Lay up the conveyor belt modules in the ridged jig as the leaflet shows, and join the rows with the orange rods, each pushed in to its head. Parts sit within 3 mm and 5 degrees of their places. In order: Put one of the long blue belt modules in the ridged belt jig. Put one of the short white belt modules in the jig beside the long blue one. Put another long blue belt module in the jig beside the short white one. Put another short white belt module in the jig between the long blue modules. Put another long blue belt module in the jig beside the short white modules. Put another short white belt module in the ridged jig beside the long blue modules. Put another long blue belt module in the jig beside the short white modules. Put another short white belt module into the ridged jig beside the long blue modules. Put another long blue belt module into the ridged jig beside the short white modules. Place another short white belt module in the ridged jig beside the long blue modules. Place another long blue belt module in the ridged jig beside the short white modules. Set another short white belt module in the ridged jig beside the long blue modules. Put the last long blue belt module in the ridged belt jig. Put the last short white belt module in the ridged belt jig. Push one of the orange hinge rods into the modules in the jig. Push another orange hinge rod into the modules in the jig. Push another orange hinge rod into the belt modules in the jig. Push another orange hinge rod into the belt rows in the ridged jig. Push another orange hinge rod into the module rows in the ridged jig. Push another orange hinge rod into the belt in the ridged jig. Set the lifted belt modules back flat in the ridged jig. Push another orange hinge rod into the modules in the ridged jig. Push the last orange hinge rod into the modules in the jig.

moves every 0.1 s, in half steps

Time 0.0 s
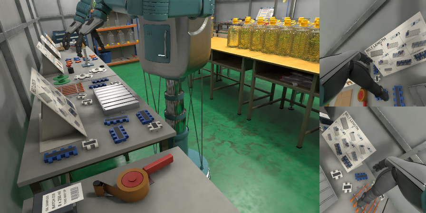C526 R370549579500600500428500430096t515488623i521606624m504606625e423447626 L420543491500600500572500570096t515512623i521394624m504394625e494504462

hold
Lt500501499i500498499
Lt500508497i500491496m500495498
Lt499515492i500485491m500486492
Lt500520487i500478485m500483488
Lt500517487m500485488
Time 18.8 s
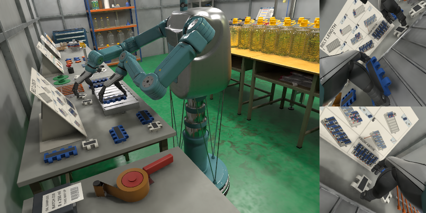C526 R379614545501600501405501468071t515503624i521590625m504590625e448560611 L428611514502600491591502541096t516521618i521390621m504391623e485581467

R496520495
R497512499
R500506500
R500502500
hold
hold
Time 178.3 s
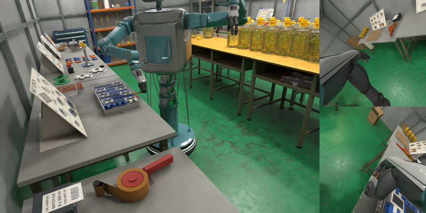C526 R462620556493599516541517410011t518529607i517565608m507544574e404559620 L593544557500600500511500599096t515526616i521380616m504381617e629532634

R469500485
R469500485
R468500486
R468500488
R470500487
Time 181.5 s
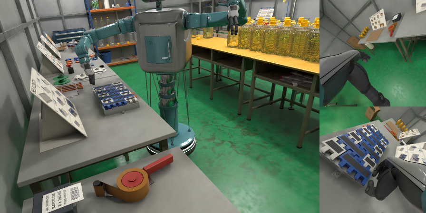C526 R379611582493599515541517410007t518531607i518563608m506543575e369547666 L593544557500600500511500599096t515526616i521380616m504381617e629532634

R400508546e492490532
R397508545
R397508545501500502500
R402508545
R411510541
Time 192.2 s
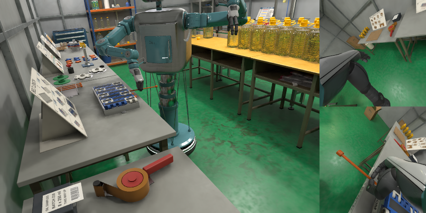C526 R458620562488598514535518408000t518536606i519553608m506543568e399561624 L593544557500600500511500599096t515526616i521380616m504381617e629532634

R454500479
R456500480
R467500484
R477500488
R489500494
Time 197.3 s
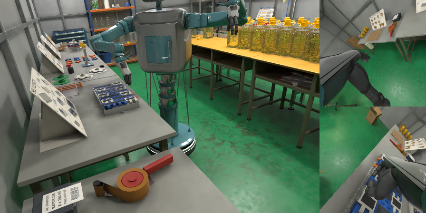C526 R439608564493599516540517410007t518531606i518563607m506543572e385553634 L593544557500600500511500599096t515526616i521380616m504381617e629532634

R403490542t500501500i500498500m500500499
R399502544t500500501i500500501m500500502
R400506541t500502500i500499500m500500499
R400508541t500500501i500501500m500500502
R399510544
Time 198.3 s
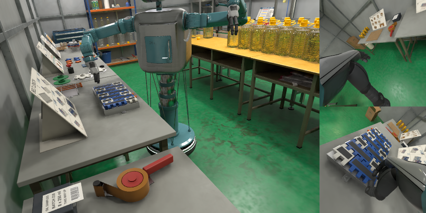C526 R385610587493599516541517410007t518531606i518563607m506543574e368546670 L593544557500600500511500599096t515526616i521380616m504381617e629532634

R399508544
R400508541
R400508541
R398508542
R401510543501498502500
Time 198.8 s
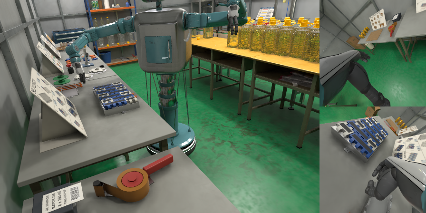C526 R361612598493599516540517410007t518531606i518563607m506543574e367545679 L593544557500600500511500599096t515526616i521380616m504381617e629532634

R403508542
R411510536
R422510532
R439514526
R454516520e502504480
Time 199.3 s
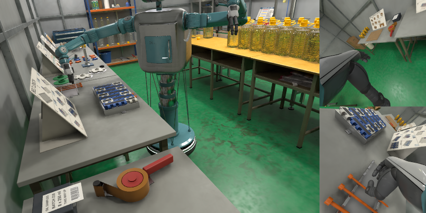C526 R336615608493599516541517411007t518531606i518563607m506543574e367547676 L593544557500600500511500599096t515526616i521380616m504381617e629532634

R472518512
R486518504
R496514500
hold
R500502500
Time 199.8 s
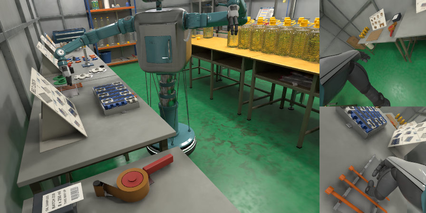C526 R332619610493598516541518411007t518531606i518563607m506543574e368548673 L593544557500600500511500599096t515526616i521380616m504381617e629532634

hold
hold
hold
R503514501
R503526503500502500500
R502534504
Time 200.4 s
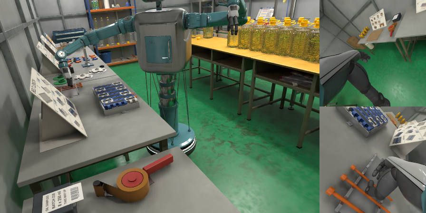C526 R333622610493598516540518410007t518531606i518563607m506543574e368549673 L593544557500600500511500599096t515526616i521380616m504381617e629532634

R501534502
R500528500
R500518500
hold
hold
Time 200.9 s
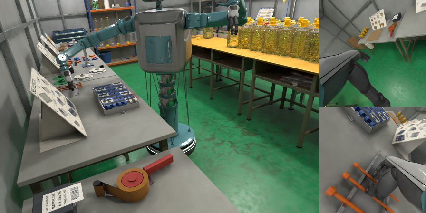C526 R333628611493598516540518410007t518531606i518563607m506543574e369552672 L593544557500600500511500599096t515526616i521380616m504381617e629532634

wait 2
Rt500503500i500498500
Rt500505500i500495500
hold
Ri501495500
Ri501495500
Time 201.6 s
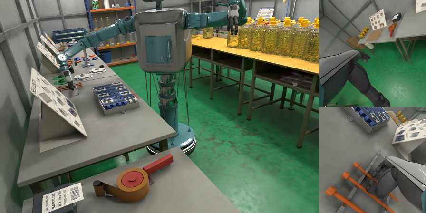C526 R333628611493598516540518410000t518536606i519558608m506543574e369552672 L593544557500600500511500599096t515526616i521380616m504381617e629532634

Rt500501500i501495500
Rt500501500i500495500
Rt500498500i500499500
Rt500500499i500499499m500500498
Rm500500497
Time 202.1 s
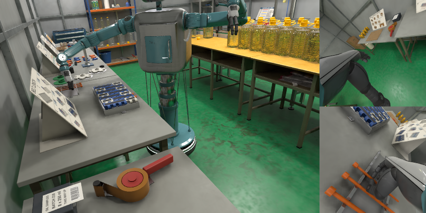C526 R333628610493598516540518410000t518535606i519555608m506543573e369552672 L593544557500600500511500599096t515526616i521380616m504381617e629532634

Rt500503499i500497499m500500497
Rm500500497
Rm500500497
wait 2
Rm500501499
hold
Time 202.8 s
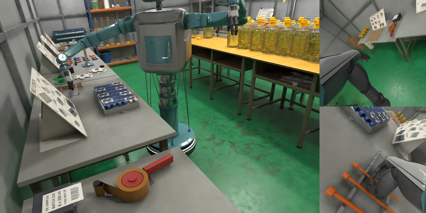C526 R333628611493598516540518410000t518536606i519554608m506544568e369552672 L593544557500600500511500599096t515526616i521380616m504381617e629532634

hold
R500488500
R500472500
R508450499
R522436495
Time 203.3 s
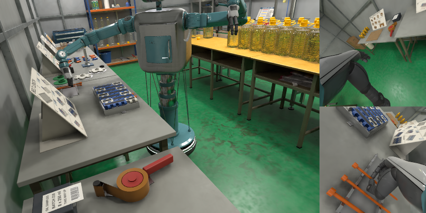C526 R334620610492598516540518410000t517536606i519554608m507544568e368549674 L592544557500600500511500599096t515526616i521380616m504381617e629532634

R554442488
R583460481500502500500
R602478478
R606490478497502499500
R606498478e498490512
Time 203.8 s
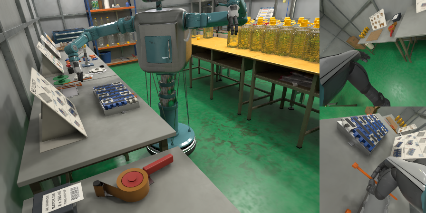C526 R357612605492598515539517409000t517536606i519554608m507544568e367543685 L593544557500600500511500599096t515526616i521380616m504381617e629532634

R607498475e499492503
R607496475500500500500
R606498478
R605498476498502501500
R605498476
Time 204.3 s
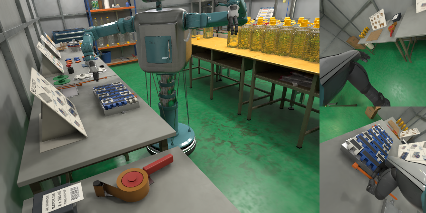C526 R386612599491598515538517409000t517536606i519554608m507544568e367544682 L593544557500600500511500599096t515526616i521380616m504381617e629532634

R605498476
R605498476
R606498478e508518444
R606498478500502500500
R605498476
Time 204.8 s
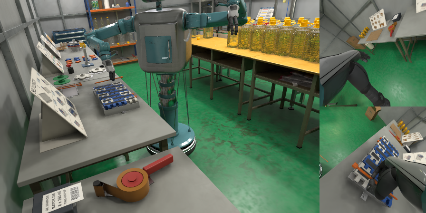C526 R414611592491598515537517409000t517536606i519554608m507544568e368549668 L593544557500600500511500599096t515526616i521380616m504381617e629532634

R605498476498502501500
R605498476
R606498478
R606498478e549522413
R606498478499502503500
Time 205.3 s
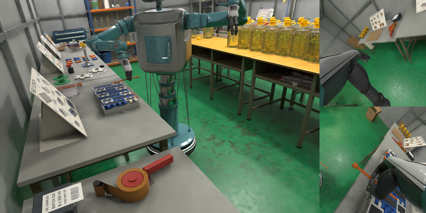C526 R442611586490598514536517408000t517536606i519554608m507544568e378557647 L593544557500600500511500599096t515526616i521380616m504381617e629532634

R603500477
R602502478
R592508480
R576518484
R550530489
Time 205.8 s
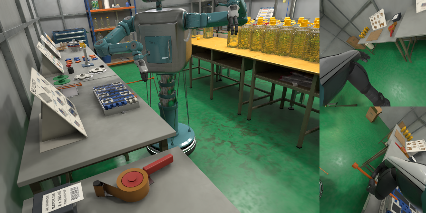C526 R466613581489598514535517408000t517536606i519554608m507544568e395563629 L593544557500600500511500599096t515526616i521380616m504381617e629532634

R528536494
R512532497e512510497
R502524499
R500514500
R500508500
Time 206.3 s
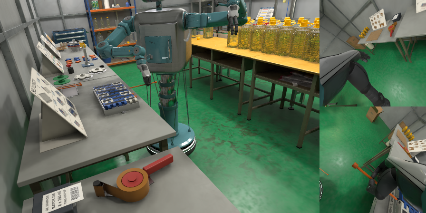C526 R468620580489598514535517408000t517536606i519554608m507544568e399566628 L593544557500600500511500599096t515526616i521380616m504381617e629532634

hold
hold
hold
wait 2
R496500500
R493502499
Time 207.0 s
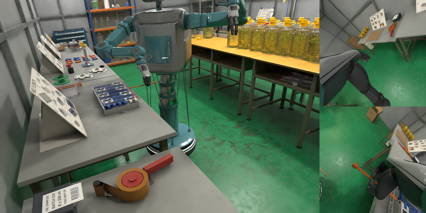C526 R468620580489598514535517408000t517536606i519554608m507544568e398567628 L593544557500600500511500599096t515526616i521380616m504381617e629532634

R493502499
R493502499502502499500
R490500498
R490500498
R490500498
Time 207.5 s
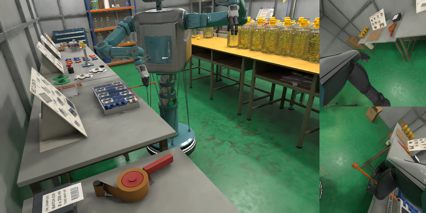C526 R466620579490598515535517408000t517536606i519554608m507544568e397566629 L593544557500600500511500599096t515526616i521380616m504381617e629532634

R491500495
R491500493
R489500496
R489500496
R489500496
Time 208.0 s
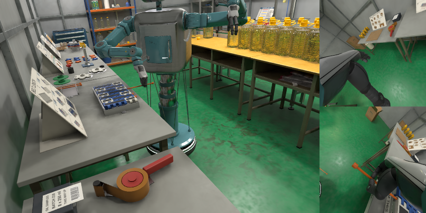C526 R463620578490598515535517408000t517536606i519554608m507544568e396566630 L593544557500600500511500599096t515526616i521380616m504381617e629532634

R489500496
R489500496
hold
Ri501497498
R500500500
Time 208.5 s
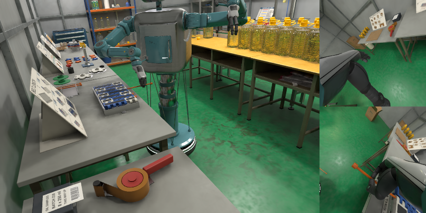C526 R461620577490598515535517408000t517536606i519553608m507544568e395565631 L593544557500600500511500599096t515526616i521380616m504381617e629532634

hold
hold
R492500497
R483500492
R469500485
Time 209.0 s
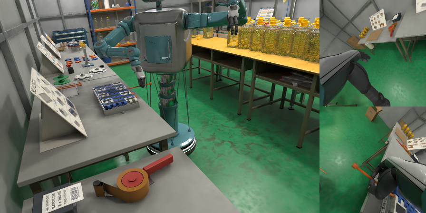C526 R459620576490598515535517408000t517536606i519553608m507544568e394565631 L593544557500600500511500599096t515526616i521380616m504381617e629532634

R459500481
R454500479
R451500478
R454500479
R457500482
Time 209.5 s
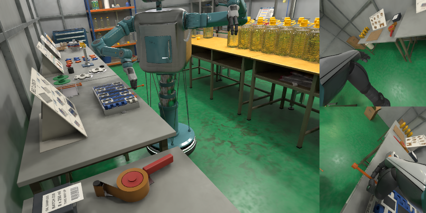C526 R447620571490598515535517408000t517536606i519553608m507544568e389562634 L593544557500600500511500599096t515526616i521380616m504381617e629532634

R468500486
R478500490
R491498493
hold
R500500500
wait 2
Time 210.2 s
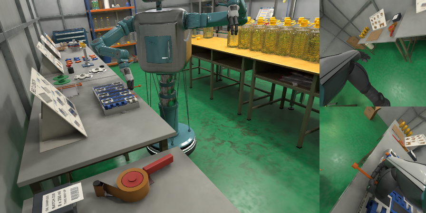C526 R443620569490598515535517408000t517536606i519553608m507544568e388561636 L593544557500600500511500599096t515526616i521380616m504381617e629532634

hold
Rt501501500i500499500
Rt501500500i500499500
Rt500499500i500501500
Rt500498500i500502500
Rt500497500i500503499
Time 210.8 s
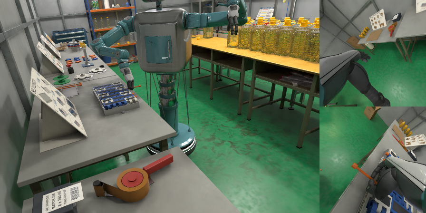C526 R443620569490598515535517408000t518535606i519555608m507544568e388561636 L593544557500600500511500599096t515526616i521380616m504381617e629532634

Rt500497500i500503500
Rt500493500i499509500m500500502
Rt500495500m500499504
Rt500497500m500499505
Ri499503500
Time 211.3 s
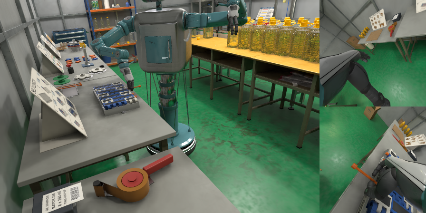C526 R443620569490598515535517408010t518529606i518564608m506543572e388561636 L593544557500600500511500599096t515526616i521380616m504381617e629532634

R500494500i499501500m500500502
R500484500m500500501
R509476507500498500500
R527472521502496499500
R546476537503496497500e501492493
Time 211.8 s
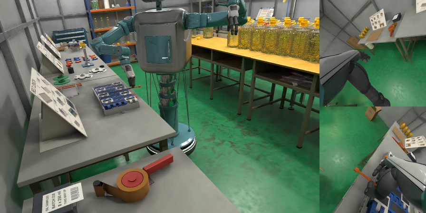C526 R446615572490598515536518409011t518529606i517565608m507543574e387560635 L593544557500600500511500599096t515526616i521380616m504381617e629532634

R565488550502494495500e508502492
R568504556503494497500e514514492
R558518547503494497500
R537526530
R519528514
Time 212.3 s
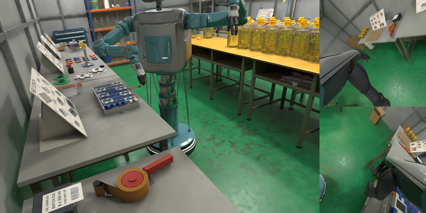C526 R460618583492598516541518410011t518529606i517565608m507543574e390563634 L593544557500600500511500599096t515526616i521380616m504381617e629532634

R500522500
R486512493
R476504489
R471500489
R470498487
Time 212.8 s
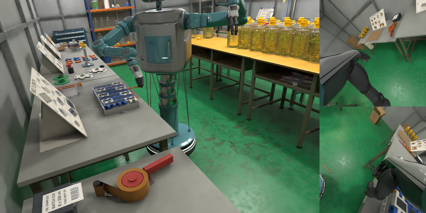C526 R456620581492598516541518410011t518529606i517565608m507543574e389564635 L593544557500600500511500599096t515526616i521380616m504381617e629532634

R469498485
R469500485
R469500485
R470500487
R470500487
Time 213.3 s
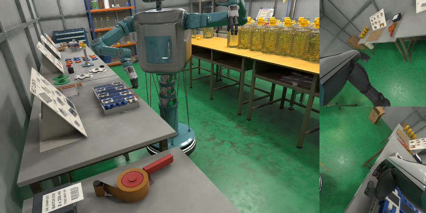C526 R447620577492598516541518410011t518529606i517565608m507543574e386562638 L593544557500600500511500599096t515526616i521380616m504381617e629532634

R470500487
R469500485
R472500486
R476500491
R482500493
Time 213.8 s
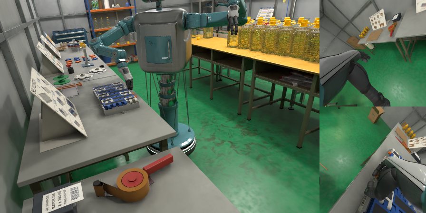C526 R440620574492598516541518410011t518529606i517565608m507543574e384560640 L593544557500600500511500599096t515526616i521380616m504381617e629532634

R489500494
hold
hold
hold
R500486500t500501500i500499500
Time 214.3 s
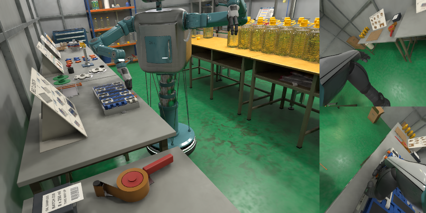C526 R439620573492598516541518410011t518529606i517565608m507543574e384560640 L593544557500600500511500599096t515526616i521380616m504381617e629532634

R498468501t500503499i501497499m500500499
R487446506t500501500i500499500m500500501e483468505
R469436514t500502499i500498499m500500499e473460518
R439452526t500501500i500499500m500500501e461464545
R411478536
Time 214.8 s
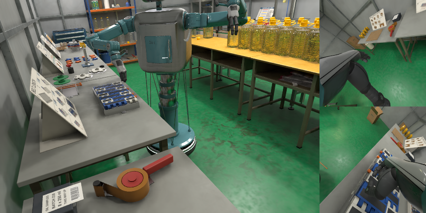C526 R430608577492598516541518410007t518531606i518562607m507543573e378553645 L593544557500600500511500599096t515526616i521380616m504381617e629532634

R397498543t500501500i500498500m500500498
R395508544i500500501m500501501
R397512543500500500500
R396514541i500501500
R394514542t500499501
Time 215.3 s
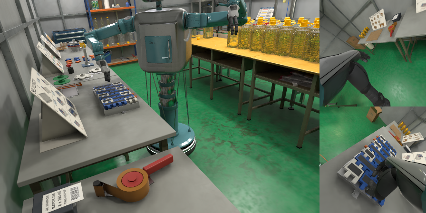C526 R402610589493598516541517410006t518532606i518562608m507544574e369548666 L593544557500600500511500599096t515526616i521380616m504381617e629532634

R395514544
R395514544
R397514543
R396512541
R394512542
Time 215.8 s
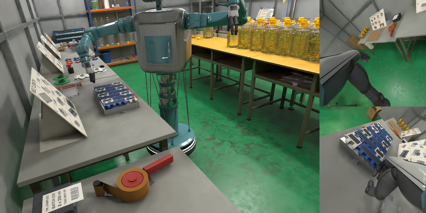C526 R374613600493598516541517410007t518531607i518563608m507544575e367545681 L593544557500600500511500599096t515526616i521380616m504381617e629532634

R395514544500500500500
R397514543
R397514543e499494507
R398512540
R403510538
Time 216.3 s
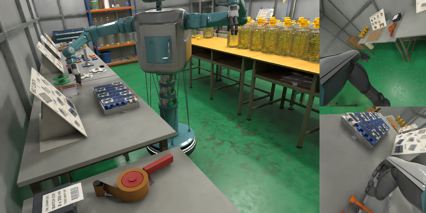C526 R346617612493599516541517410007t518531607i518563608m507544575e367543685 L593544557500600500511500599096t515526616i521380616m504381617e629532634

R415512535
R430510528
R444508522
R461504515
R474504511
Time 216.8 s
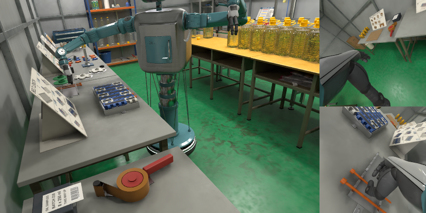C526 R330619618493599516541517410007t518531607i518563608m507544575e367547680 L593544557500600500511500599096t515526616i521380616m504381617e629532634

R485502506
hold
R498500501
R498500501
hold
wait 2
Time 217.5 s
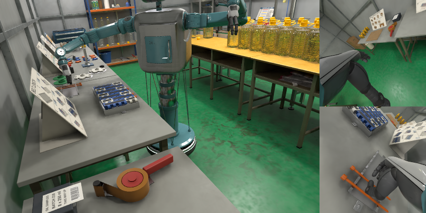C526 R329619619493598516541517410007t518531607i518563608m507544575e367547679 L593544557500600500511500599096t515526616i521380616m504381617e629532634

R499512498
R499526498
R499534498
R500534500
R500526500
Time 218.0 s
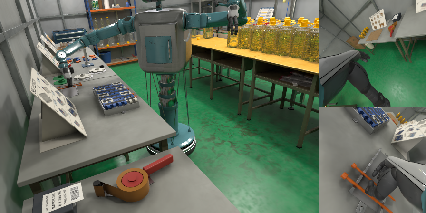C526 R329624619493598516541517410007t518531607i518563608m507544575e368550677 L593544557500600500511500599096t515526616i521380616m504381617e629532634

R502516499
R500508500
hold
hold
hold
Rt500505500i501495500
